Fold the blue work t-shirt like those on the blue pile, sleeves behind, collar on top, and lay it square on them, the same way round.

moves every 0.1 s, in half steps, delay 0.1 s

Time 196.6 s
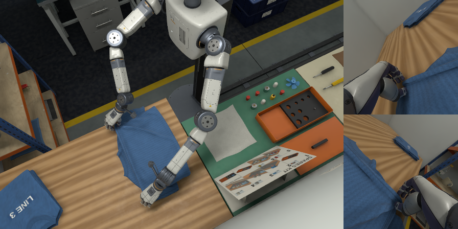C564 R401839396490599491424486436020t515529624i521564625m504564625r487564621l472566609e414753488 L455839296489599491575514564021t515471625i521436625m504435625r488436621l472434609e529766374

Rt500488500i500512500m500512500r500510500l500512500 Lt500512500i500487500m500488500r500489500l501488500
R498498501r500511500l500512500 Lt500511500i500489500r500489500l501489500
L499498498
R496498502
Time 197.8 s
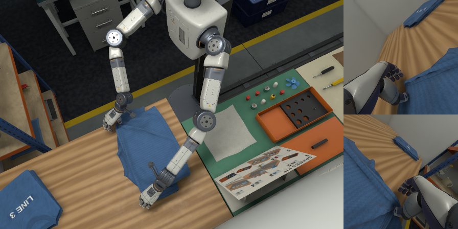C564 R400838396490599491424486436045t515517624i521576625m504577625r487577621l473579609e414753488 L455838295489599491576514564045t515483624i521424625m504423625r488423621l473421610e527766374

R497452506e478464510 L506454490
R497448506t500495500i500506500m500506500r500506500l500505500 L508452493t500505500i500494500m500494500r500494500l500494500
R506444503t500493500i500508500m500508500r500508500l500507500 L513444499t500508500i500492500m500492500r500492500l500492500
R517438498l500506500 L521438505
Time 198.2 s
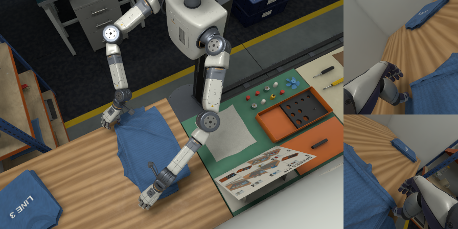C564 R400830397489599491424486436047t515516624i521578625m504578625r487579622l473581609e410747490 L456830294489599491575514564048t515484624i521422625m504422625r488421621l473419610e532763371

R523434496e490458499 L525434509
R525432495 L525432509
R523434496 L525434509
R523440496 L525438509e551466488
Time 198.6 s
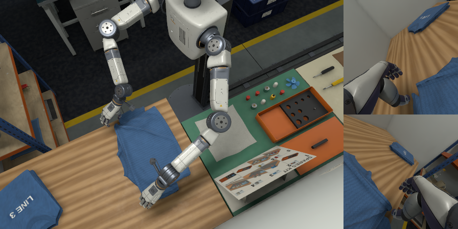C564 R404817397489599491424486436059t515510624i521584625m504584625r487585621l472587609e407739491 L460817295489599491575514564060t514491624i521416625m504416625r488415621l473413610e544758368

R514460497 L516460505
hold
R500498500 L498500501
hold
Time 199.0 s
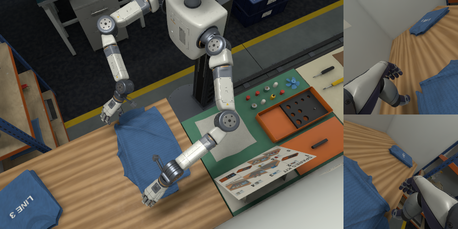C564 R407808396489599491424486436059t515510624i521584625m504584625r487585621l472587609e407735491 L464808296489599491575514564061t514491624i521416625m504415625r488415621l473413610e551753367

hold
hold
L516520505501506497500t501496500i500504500m500504500r500504500l500504500
L531542510503512494500t501492500i500503500m500502500
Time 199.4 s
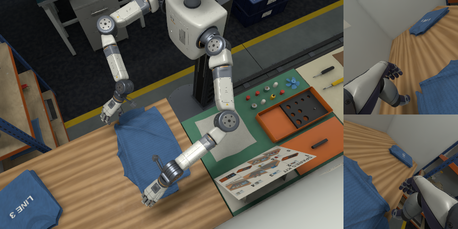C564 R407808396490599491424486436059t515510624i521584625m504584625r487585621l472587609e406734491 L464809296489599491576514564061t514491624i521416625m504415625r488415621l473413610e551753367

L541558512506516490500t500497500i500503500m500503500
L541558512507516492500t500492500i500504500m500502500
L541558512507514492500t500501500i500501500
L540556514505514493500
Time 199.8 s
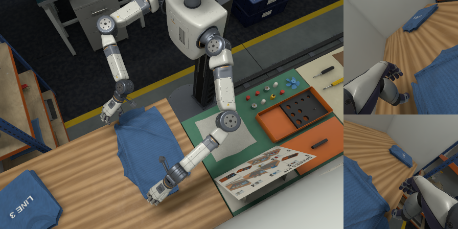C564 R407808396490599491424486436059t515510624i521584625m504584625r487585621l472587609e406735491 L471818298494600495582508557050t515485624i521420625m504419625r488419621l473417610e553756368

L539556513505516493500
L536554512505514493500
L524548507503508494500
L509540504
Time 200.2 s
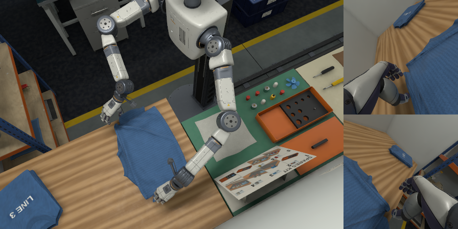C564 R407808396490599491424486436059t515510624i521584625m504584625r487585621l472587609e406735491 L479829301499600499587502549051t515486624i521420625m504420625r488419621l473417610e554759369

L500534500
L498532501500500500500
L500532500
L500532500
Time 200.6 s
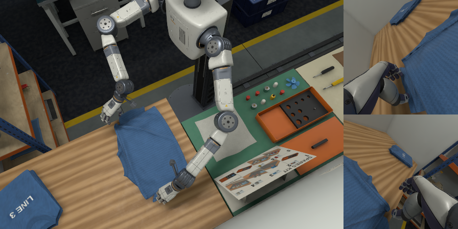C564 R407808396490599491424486436059t515510624i521584625m504584625r487585621l472587609e406735491 L480837302500600500588500548052t515486624i521420625m504420625r488419621l473417610e551763371

L500524500
L500514500
L502508499
L500508500
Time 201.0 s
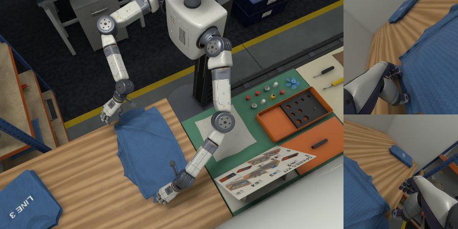C564 R407808396490599491424486436059t515510624i521584625m504584625r487585621l472587609e406735491 L480842302500600500588500547052t515486624i521420625m504420625r488419621l473417610e549765372

L500508500
L500508500
L500508500
Li499499500
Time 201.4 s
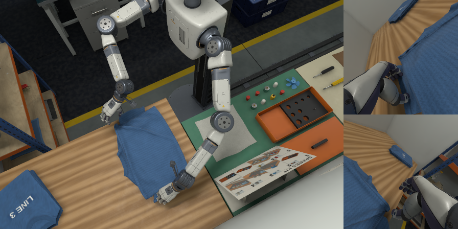C564 R407808396490599491424486436059t515510624i521584625m504584625r487585621l472587609e406735491 L480843302500600500588500548052t515486624i521420625m504420625r488419621l473417610e548766372

hold
R499502498 Lt500499500i499500500r500505500l500504500
Lt500493500i500504500m500502500r500507500l500506500
Lt501486498i500507499m500504499
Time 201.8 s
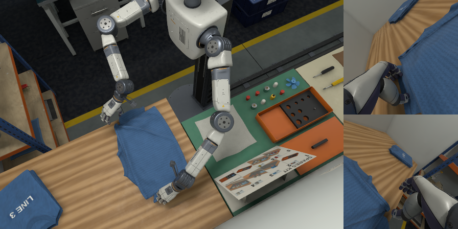C564 R407808396490599491424486436059t515510624i521584625m504584625r487585621l472587609e406735491 L480843302499600499588501548051t515486624i520421625m504420625r488422621l473420610e548766372

Lt501483497i500509499m500505499r500503500l500503500
Lt501486497i500510499m500506499r500504500l500504500
Lt500493499m500505500r500505500l500505500
Lt500498500i500505500m500504500r500505500l500505500
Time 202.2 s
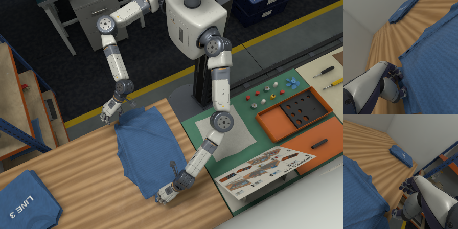C564 R407808396490599491424486436059t515510624i521584625m504584625r487585621l472587609e406735491 L480843301499600499588501548025t516468622i521429624m504427624r488428621l473425610e547766372

Lt499501501m500503500r500505500l500505500
Lt500500501i500503500m500503500l500504500
Lt500499500i500504500m500503500r500503500l500503500
Lt500496499i500505500m500503500r500503500l500503500
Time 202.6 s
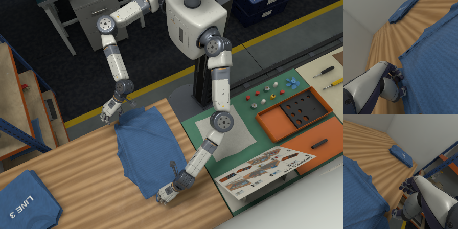C564 R407808396490599491424486436059t515510624i521584625m504584625r487585621l472587609e406735491 L480843302499600500588501548021t516468623i521433624m504431624r488433621l473431610e547766372

Lt501491498i500507499m500504500
Lt501489496i500508498m500505499r500502500l500502500
Lt501486495i500510498m500506499r500503500l500503500
Lt501487495i500509498m500506499r500503500l500503500
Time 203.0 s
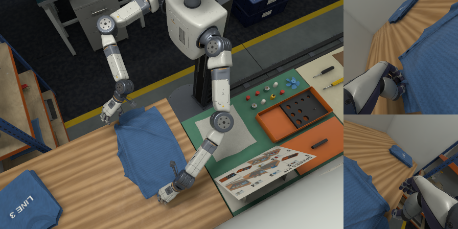C564 R407808396490599491424486436059t515510624i521584625m504584625r487585621l472587609e406735491 L480843302500600500588501548005t517458620i521440623m504436624r488436621l472434610e547766372

Lt501488496i500509498m500505499r500503500l500503500
Lt501487495i500511497m501505499r500503500l500503500
Lt501486494i499512496m501505499r500503500l500504500
Lt501484493i499514495m500505499r500504500l500504500
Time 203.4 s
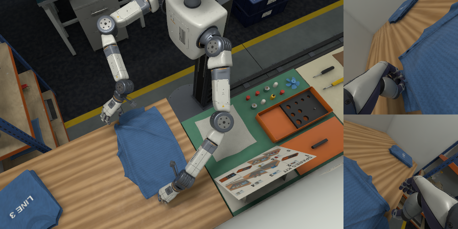C564 R407808396490599491424486436059t515510624i521584625m504584625r487585621l472587609e406735491 L480843301500600500588501548000t517455620i521441624m504442623r488441622l472438610e547766372

Lt502483492i499515495m500505499
Lm500505498r500503500l500502500
Lt502482491i499516494m500506498l500502500
Lt502481491i499517494r500502500
Ll500502500
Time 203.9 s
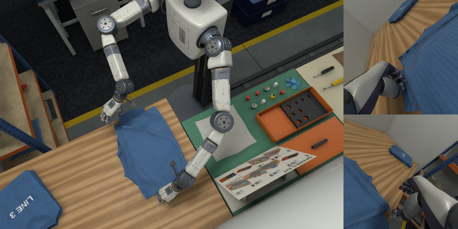C564 R407808396490599491424486436059t515510624i521584625m504584625r487585621l472587609e406735491 L480843302500600500588501548000t517454620i521441625m504444623r488445622l472443610e548766372

Lt502480490m501505498r500502500
Li499518493m501506498l500502500
hold
Lt502479490r500501500
Li500519493
Lr500501500l501501500
Lt502479489m500506497r500501500
Lt502478488i499520492m500507497r500501500
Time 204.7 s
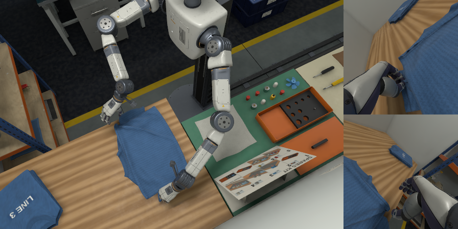C564 R407808396490599491424486436059t515510624i521584625m504584625r487585621l472587609e406735491 L480843302499600500588501548000t517454621i521441626m504446624r488448622l472446610e548766372

hold
Ll500501500
L502504499r500501500
L504498498
L505490497
L505484497
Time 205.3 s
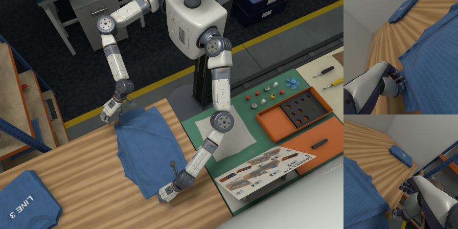C564 R407808396490599491424486436059t515510624i521584625m504584625r487585621l472587609e406735491 L480842302500600500588500547000t516454621i520441626m504446624r488449622l473447610e548765372

L508484498500498500500
L516488496500492500500
L523494492500486500500
L523496492500484500500
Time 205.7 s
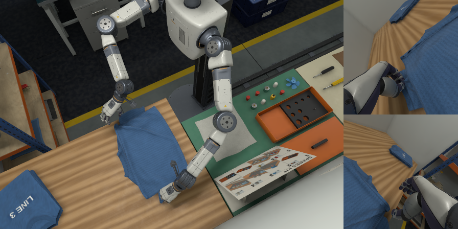C564 R407808396490599491424486436059t515510624i521584625m504584625r487585621l472587609e406735491 L482840301500600500587500549000t516454621i520441626m504446624r488450622l473447610e551764371

L523496492500484500500
L524496494500484500500e525484495
L524496494500484500500
L526496493500484500500
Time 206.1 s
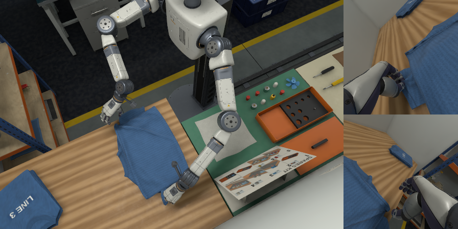C564 R407808396490599491424486436059t515510624i521584625m504584625r487585621l472587609e406735491 L487839299500600500581500559000t516454621i520441626m504446624r488450622l473447610e556762371

L526496493500482500500
L526496493500484500500
L523496492500484500500
L523496492500484500500
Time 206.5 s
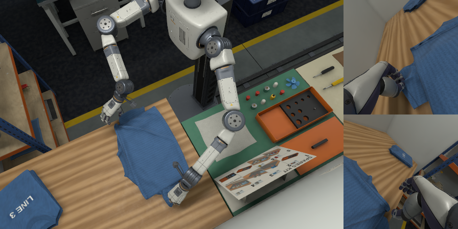C564 R407808396490599491424486436059t515510624i521584625m504584625r487585621l472587609e406735491 L492838298500600500574500568000t516454621i520441626m504446624r488450622l473447610e560759371

L524496494500484500500i500520492
L526496493500484500500
L524498494500484500500
L525496491500482500500
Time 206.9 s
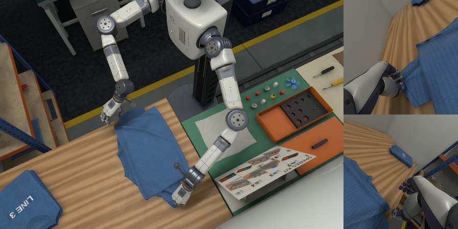C564 R407808396490599491424486436059t515510624i521584625m504584625r487585621l472587609e406735491 L496837297500600500566500575000t516454621i520441626m504447624r488450622l473447610e564757371

L519496494500486500500t503477488
L510498497
hold
Lm501507497
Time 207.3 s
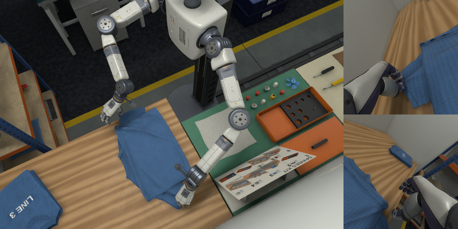C564 R407808396490599491424486436059t515510624i521584625m504584625r487585621l472587609e406735491 L500837295500600500558500581000t516454621i520441626m504446624r488450622l473447610e566756371

Li499521492
hold
L498492505499502498500r500501500l500501500
L493480516498506496500i503521491
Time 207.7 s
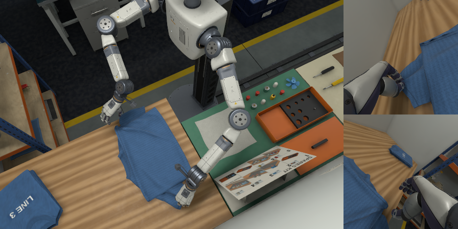C564 R407808396490599491424486436059t515510624i521584625m504584625r487585621l472587609e406735491 L500836296500600500559500581000t515454621i516441626m504447624r488450622l473448610e566756371

L488470525495508496500
L486466528494508494500t503477488
L488466527494508494500
L488466527496508493500
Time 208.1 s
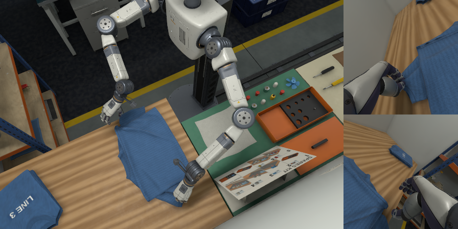C564 R407808396490599491424486436059t515510624i521584625m504584625r487585621l472587609e406735491 L498831300504600496563501578000t518453621i521441627m505448624r488451622l473448610e570753371

L488466527496508493500m500506497
L485468527496508493500
L487466526494508494500
L485466527495508496500
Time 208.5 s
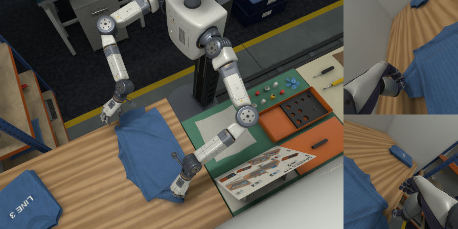C564 R407808396490599491424486436059t515510624i521584625m504584625r487585621l472587609e406735491 L496824305508599493567500574000t518453621i521441627m504449624r488451622l473448610e573749370

L485468531494510494500
L484470534494510494500
L482472537494512494500
L482472537494512494500
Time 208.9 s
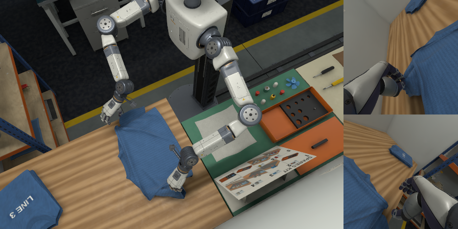C564 R407808396490599491424486436059t515510624i521584625m504584625r487585621l472587609e406735491 L493818311511599488571500570000t518453621i521441627m504449624r488451622l473448610e575746370

L482474537494514494500
L482472537494514494500
L482472537494512494500
L482472537494512494500
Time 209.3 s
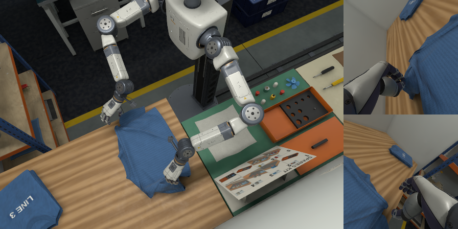C564 R407808396490599491424486436059t515510624i521584625m504584625r487585621l472587609e406735491 L489812318514597483578500563000t518453621i521441627m504449624r488451622l473448610e576744370

L481478540493512495500
L480486543493514495500
L478492547490514494500e494496497
L476494548490514494500e491498496
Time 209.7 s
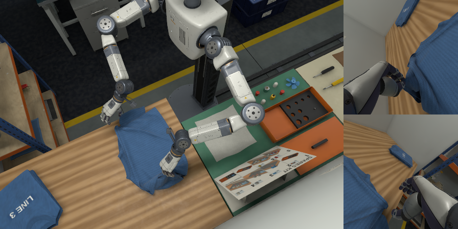C564 R407808396490599491424486436059t515510624i521584625m504584625r487585621l472587609e406735491 L485808326516596476583500556000t518453621i521441627m504449624r488451622l473448610e577743370

L475492546490512494500e492506498
L477492545492512493500
L479500541492514493500
L480510538493514495500
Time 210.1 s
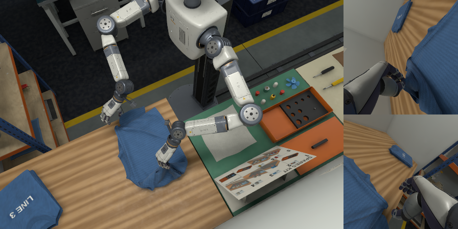C564 R407808396490599491424486436059t515510624i521584625m504584625r487585621l472587609e406735491 L481806335518593468587500548000t518453621i521441627m504449624r488451622l473448610e575744370

L483518535494512497500
L484520534492512498500
L483522532492512498500
L483522532494512497500
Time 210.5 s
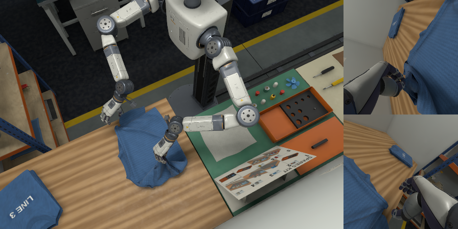C564 R407808396490599491424486436059t515510624i521584625m504584625r487585621l472587609e406735491 L477810342517591461591500540000t518453621i521441627m504449624r488451622l473448610e573747370

L483520532494512497500
L484520534494512497500
L485522531492512498500
L483522532492512498500
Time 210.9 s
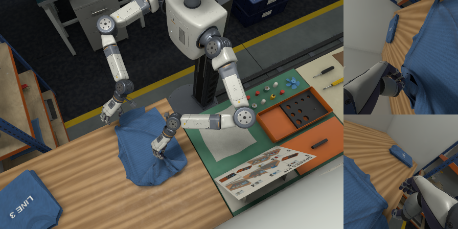C564 R407808396490599491424486436059t515510624i521584625m504584625r487585621l472587609e406735491 L474814348515588456594500533000t518453621i521441627m504449624r488451622l473448610e571751370

L484522529492512498500
L488522527495510498500
L488526525495508498500i498522491
L489526522496508500500
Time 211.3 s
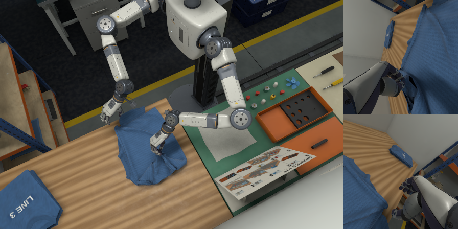C564 R407808396490599491424486436059t515510624i521584625m504584625r487585621l472587609e406735491 L471819354513586450597500525000t517453621i519441627m504449623r488451622l473448610e568756371

L489526522496508500500
L489526522496508497500
L488526525495508498500
L487524523495508498500
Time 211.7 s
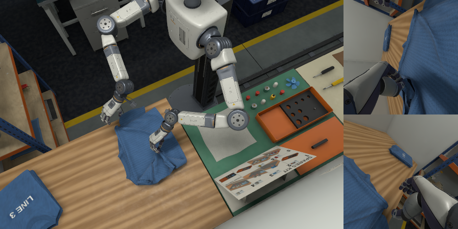C564 R407808396490599491424486436059t515510624i521584625m504584625r487585621l472587609e406735491 L469823358511584447598500520000t517453621i516440626m504449623r488451622l473448610e566759372

L489524522496508500500
L487524523496508500500
L492520518497506499500
hold
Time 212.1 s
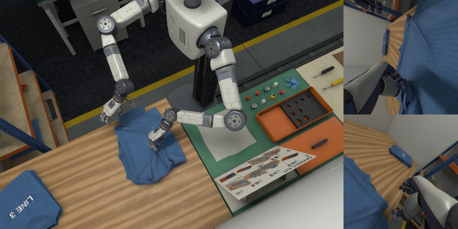C564 R407808396490599491424486436059t515510624i521584625m504584625r487585621l472587609e406735491 L466828362508582444599500515000t517453621i516440626m504449623r488451622l473448610e564764374

hold
L500500500
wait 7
L498500501
L495504507
L491506516
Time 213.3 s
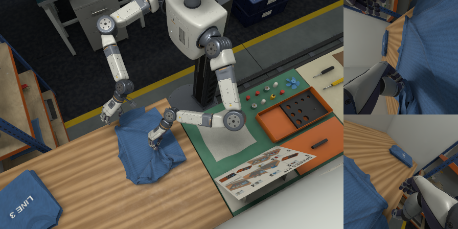C564 R407808396490599491424486436059t515510624i521584625m504584625r487585621l472587609e406735491 L466829363508582444599500514000t517453621i516440626m504449623r488451622l473448610e563765374

L489510522
L489510522e483510502
L488512520
L488510520
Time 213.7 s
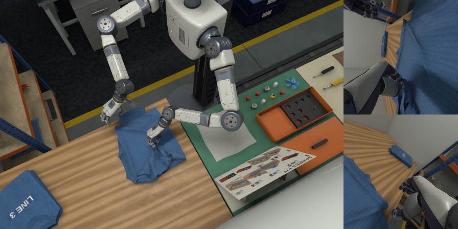C564 R407808396490599491424486436059t515510624i521584625m504584625r487585621l472587609e406735491 L464831367508582444599500514000t517453621i516440626m504449623r488451622l473448610e561767375

L491512516
L495512512
L496512509
L496512509
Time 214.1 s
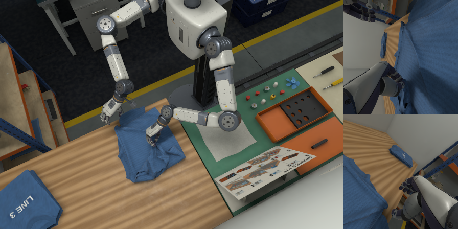C564 R407808396490599491424486436059t515510624i521584625m504584625r487585621l472587609e406735491 L462833370508582444599500515000t517453621i516440626m504449623r488451622l473448610e558770376

L495514507
L495514507
hold
hold
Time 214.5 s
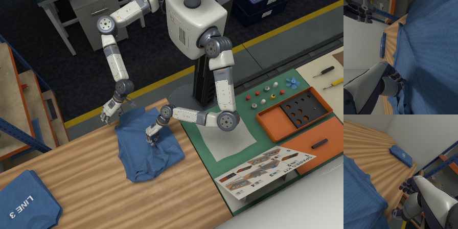C564 R407808396490599491424486436059t515510624i521584625m504584625r487585621l472587609e406735491 L461836372508582444599500515000t517453621i516440626m504449623r488451622l473448610e557772377

L501500502
hold
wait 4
Lt501487493i504517494m500500499r499495501l499496500
Lt499507501i504501499m500493501r499486501l499487501
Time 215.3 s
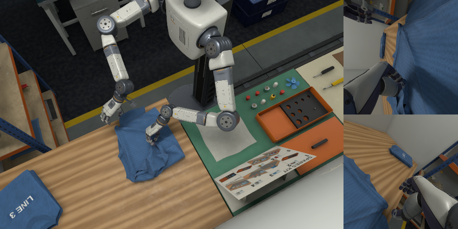C564 R407808396490599491424486436059t515510624i521584625m504584625r487585621l472587609e406735491 L461836372508582444599500514000t517453621i516440626m504449623r488450622l473448610e557772377

L500502500t497523503i503490499m500481502r500481501l500479500
Lt496526503i501486499m500482502r501488499l501485499
Lm500487501r501492499l501493499
Lt499507501i500496500m500495500r500495499l500496499
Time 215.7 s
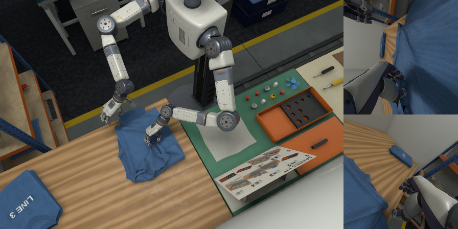C564 R407808396490599491424486436059t515510624i521584625m504584625r487585621l472587609e406735491 L461836372508582444599500514030t515475624i521430626m504431625r488433622l472429609e557772377

Lr500496500l500497500
Li500501500
Lr500499500
hold
L501502497
hold
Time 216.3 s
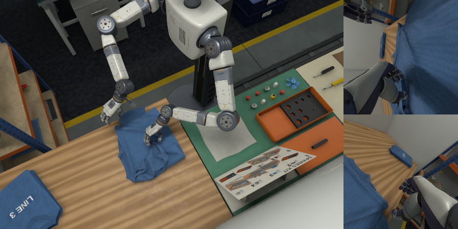C564 R407808396490599491424486436059t515510624i521584625m504584625r487585621l472587609e406735491 L461836372508582444599500514036t515478625i521428626m504428625r488428622l472426609e557772377

hold
L500502500
hold
L500502500
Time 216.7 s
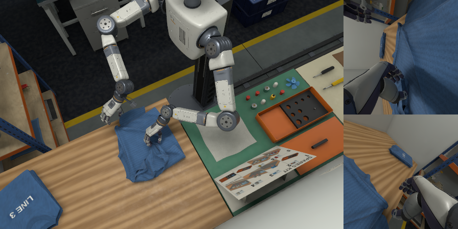C564 R407808396490599491424486436059t515510624i521584625m504584625r487585621l472587609e406735491 L461836372508582444599500514036t515478625i521428626m504428625r488428622l472426609e557772377

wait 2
L499490503505494502500
L498478508511488503500
L495468512515484503500
L495466512515484503500
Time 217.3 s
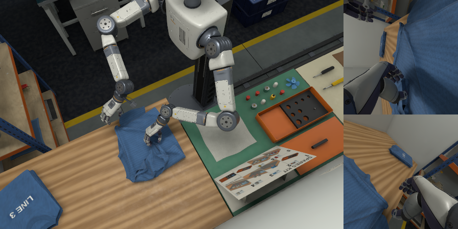C564 R407808396490599491424486436059t515510624i521584625m504584625r487585621l472587609e406735491 L461835372509584447598500518036t515478625i521428626m504428625r488428622l472426609e557772377

L495468512516484505500
L499468510516484505500t500504500i500496500m500496500r500496500l500496500
L513466502517484506500t500507500i500493500m500493500r500492500l500493500
L529464491518484508500
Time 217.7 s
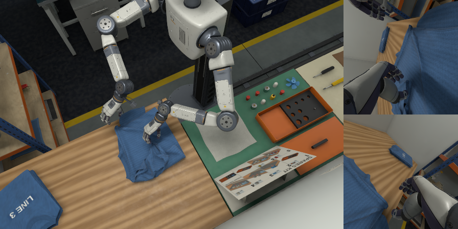C564 R407808396490599491424486436059t515510624i521584625m504584625r487585621l472587609e406735491 L461829375512590458596500529037t515479625i521427626m504427625r488427622l472425609e556771376

L540464485518484508500
L543464483518482508500r500499500l500499500
L541464484519482510500i500499500
L540464482519484510500
